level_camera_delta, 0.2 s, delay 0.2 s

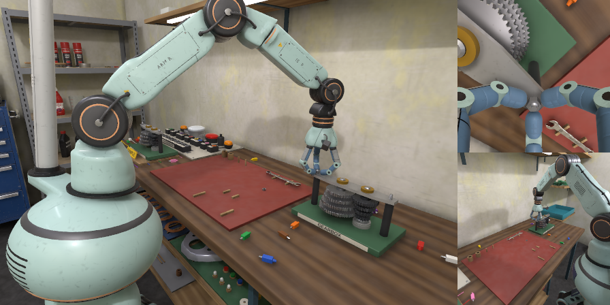R 278 319 799, 0 100 0, -77 0 64, 18, tips 0 -17 133, 15 8 133, -15 9 133. Base. Camera 1246, 0 30 95, 100 -1 0

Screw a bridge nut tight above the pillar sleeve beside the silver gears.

R500501500500525500489t500505500i494497500m504498500 B500500500
